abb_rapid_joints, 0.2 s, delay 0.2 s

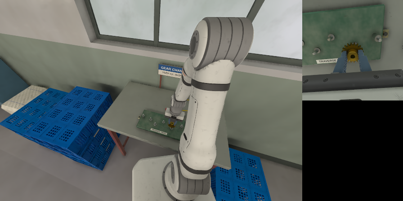R joints 8 20 142 1 18 16, 378 -47 91, 0 0 -100, -43 -90 0, 25. Torso joints 573. Base. Camera 2 140 753, 67 -8 -74, -11 -99 0
MoveAbsJ [8.5,20.2,142.2,0.7,17.7,16.4], vmax, fine, tool0;
g_MoveTo 25.3;
Set_torso [572.9];
Set_base [0.0,0.0,0.0];

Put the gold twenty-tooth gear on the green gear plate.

MoveAbsJ [9.2,21.7,142.5,-0.2,16.0,16.4], vmax, fine, tool0;
g_MoveTo 0.0;
Set_base [-0.1,-0.1,0.0];
